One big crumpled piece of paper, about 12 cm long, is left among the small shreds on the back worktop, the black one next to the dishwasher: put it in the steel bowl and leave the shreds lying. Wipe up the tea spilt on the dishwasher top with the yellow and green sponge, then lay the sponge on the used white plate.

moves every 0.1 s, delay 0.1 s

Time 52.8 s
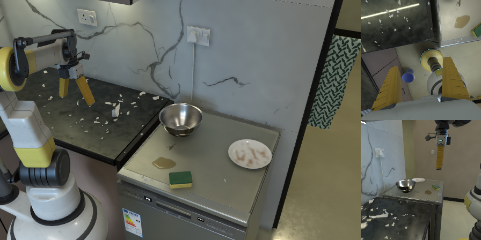C537 R398685528500600500590500457111e396593421

hold
R500503500
R500510500e500509500
R500516500e500518499
R500517500e500521499
R500512500e500515499
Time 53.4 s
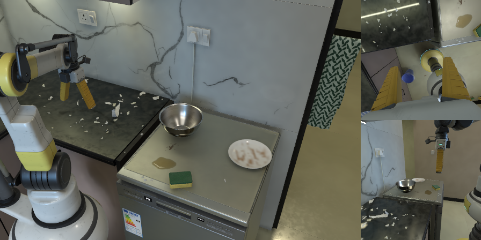C537 R398690528500600500590500457111e396596422

R500507500
hold
R500500500
hold
hold
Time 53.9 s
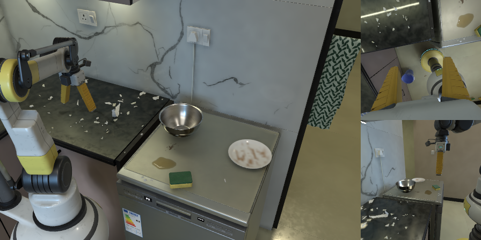C537 R398693528500600500590500457111e396600421

R501506509500499500460
R503512520500497500460
R506519533500495500460
R507524541500494500500
R507526545500494500500
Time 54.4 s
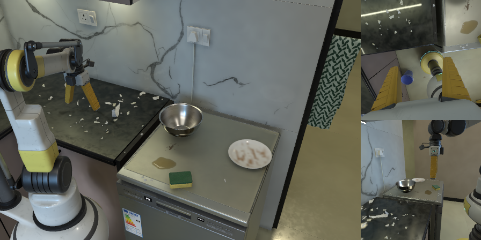C537 R400699539500600499592500462105e396599432

R507527546501494500465
R508527545501493500500
R508527546501493500500
R508528547501493500500
R508527545501494499500
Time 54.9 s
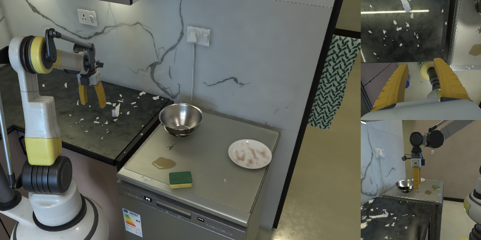C537 R404714564499600499596500474070e398604463

R507526544501494499500
R507527546501493500500
R508528547501493500500
R508528546501493500500
R507528544501494500500
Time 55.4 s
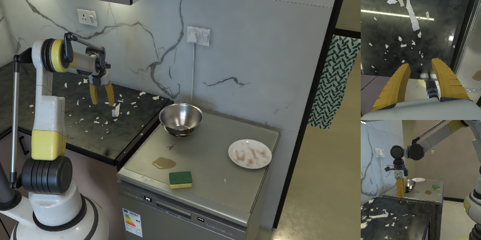C537 R408730589500600499599500486060e401617489

R507528544501494500500
R507529545501494500500
R507528542501494500500
R505521532501495500500
R504515522501496500500
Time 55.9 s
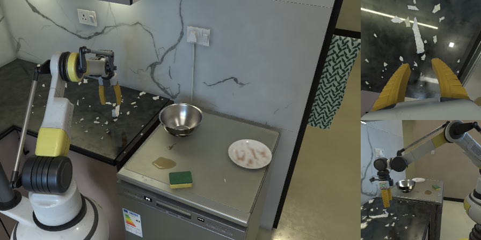C537 R412745612500600499600500497060e403638510

R502507511
R501502503
hold
hold
R499508500
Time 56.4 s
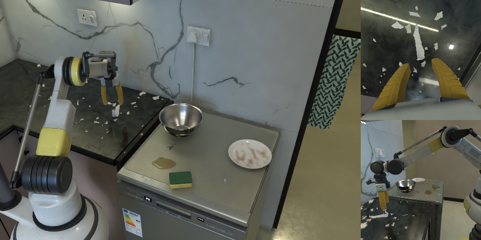C537 R413748616500600499600500500060e404645514

R498517500501501500500
R497523500
R498524500
R499524500
R500523500499500500460
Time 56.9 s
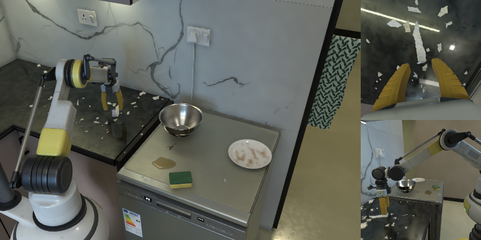C537 R412758616500600500600500499060e403648516

R500521500499500500460
R500516500500500500460
R500509500
R500503500500500500472
hold
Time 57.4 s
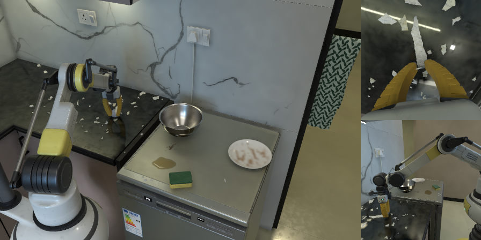C537 R412766616500600500600500499017e404654519

R500500500500500500492
R500500500500500500492
hold
hold
hold
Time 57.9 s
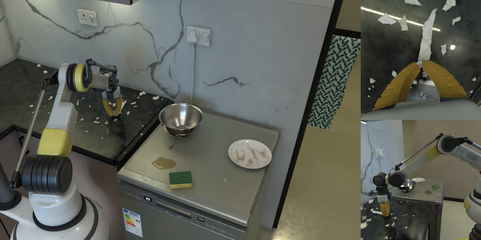C537 R412766616500600500600500499006e404654519

hold
hold
hold
hold
hold
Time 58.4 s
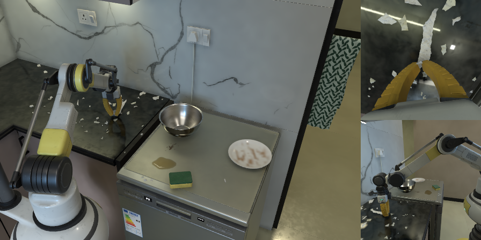C537 R412766616500600500600500499006e404654519

hold
hold
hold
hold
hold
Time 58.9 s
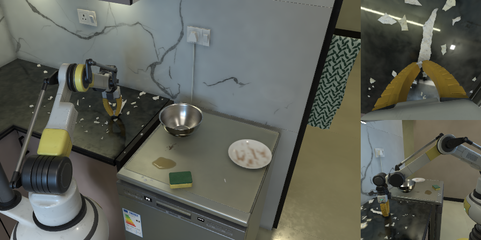C537 R412766616500600500600500499006e404654519

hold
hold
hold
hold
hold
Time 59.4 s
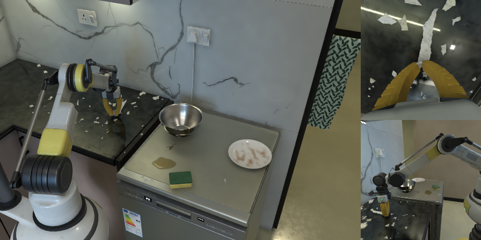C537 R412766616500600500600500499006e404654519

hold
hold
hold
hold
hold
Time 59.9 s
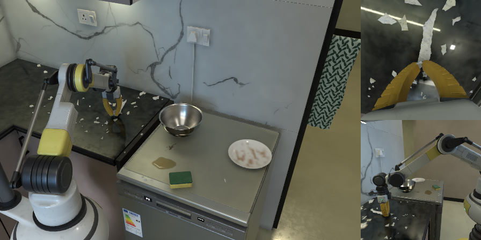C537 R412766616500600500600500499006e404654519

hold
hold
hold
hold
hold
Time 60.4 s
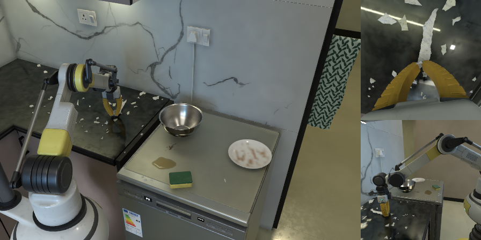C537 R412766616500600500600500499006e404654519

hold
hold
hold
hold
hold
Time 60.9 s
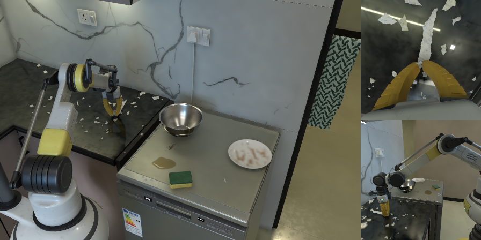C537 R412766616500600500600500499006e404654519

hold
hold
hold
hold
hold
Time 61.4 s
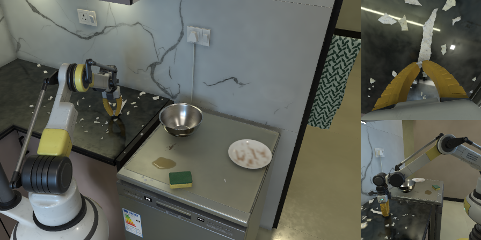C537 R412766616500600500600500499006e404654519

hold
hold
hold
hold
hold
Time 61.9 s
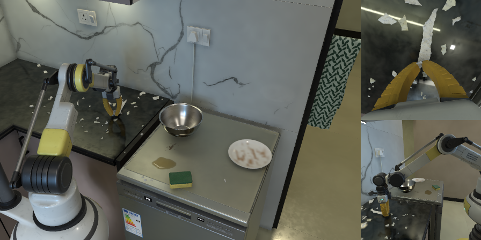C537 R412766616500600500600500499006e404654519

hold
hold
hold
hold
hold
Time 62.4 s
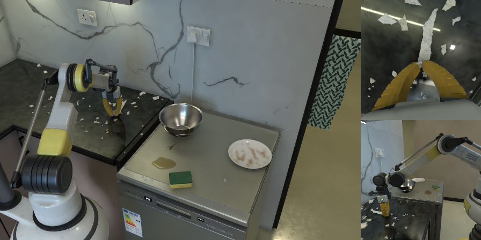C537 R412766616500600500600500499006e404654519

R500499500
R500493500
R500484500
R502474499
R504467498
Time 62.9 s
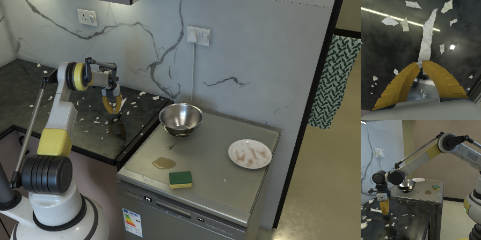C537 R412762616500600500600500499006e404652518

R508465497
R510467496
R509474496
R505483497
R502492499
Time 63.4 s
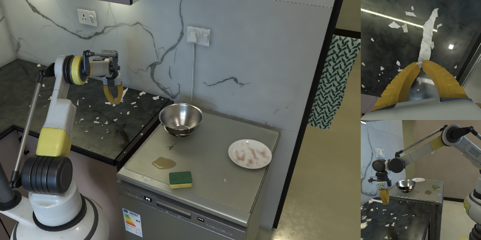C537 R416745614500600500600500499006e405642513

hold
hold
hold
R507494497500503500500
R516486492500506500500
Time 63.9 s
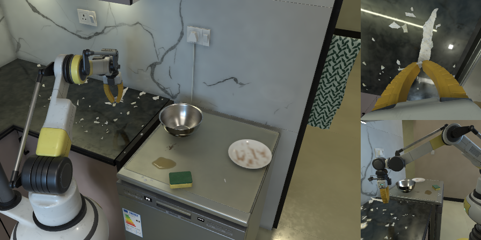C537 R416744614500600500600500499006e405641512

R527478487500508500500
R534474483500510500500
R540476480500512500500
R543482479500513500500
R546490478500513499500
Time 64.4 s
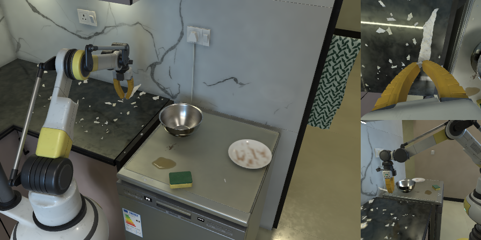C537 R434732606499600500598501480006e411633505

R547497477500512499500
R547500477499512500500
R548501476499513500500
R548502476500512499500
R546502477500512499500
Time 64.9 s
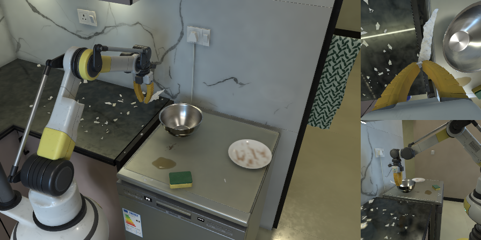C537 R460731593499600500591501458006e421628498

R547502477499512500500
R547502477499512500500
R546501478500512499500
R543501479500511499500
R533501484500508499500
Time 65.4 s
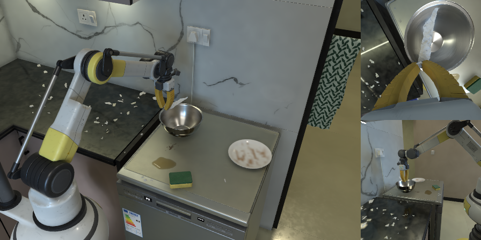C537 R485731580499600500579501438006e431628493

R523501488500506499500
R511500494
R504500498499501500500
hold
hold
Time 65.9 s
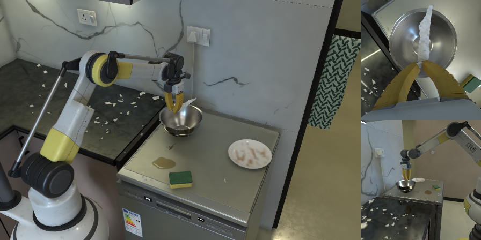C537 R493732576500600500574500433006e435629491

hold
hold
R500511500
R500523500
R501535501
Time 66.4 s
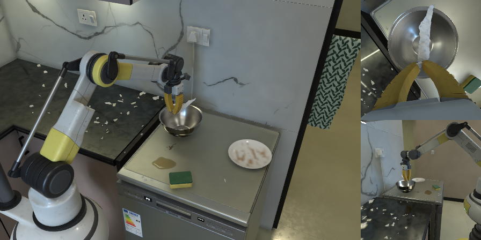C537 R493735576500600500574500433006e436630492

R502541501
R503537501
R504531502
R505525502
R505520502500500500534
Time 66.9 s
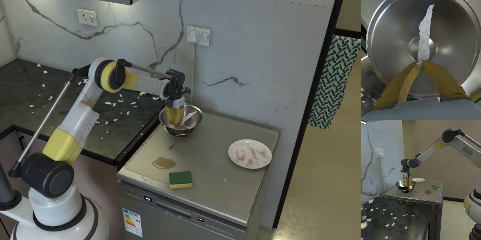C537 R495754577500600500574500433006e440639497

R503512501
hold
hold
hold
hold
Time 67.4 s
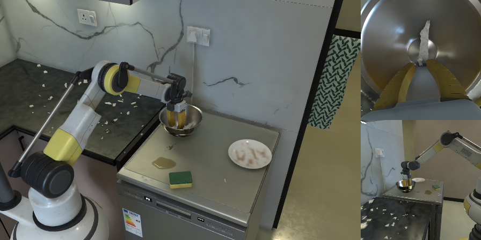C537 R496758577500600500574500433040e442643499

hold
hold
R500490500500501500500
R500478500500503500500
R500464500500505500500
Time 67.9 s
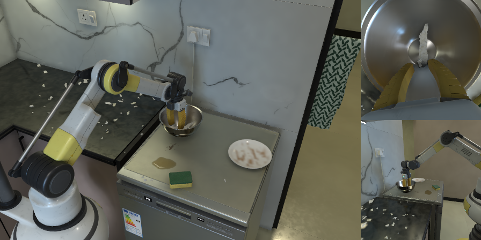C537 R496755577500600500573500432041e441642499

R500455499500507500540
R500452494500508500540
R501455485501509499540
R502469470501510499540
R503486455501511499540
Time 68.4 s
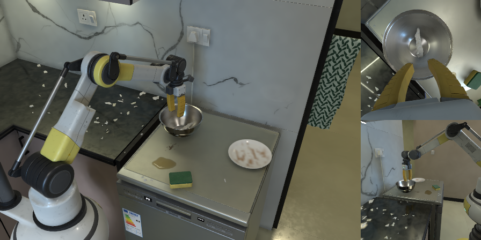C537 R496732573500600500563500422041e437630491

R504500449501511499540
R504505448500511499526
R504506448500510499500
R504506447500510499500
R504506447500510498500
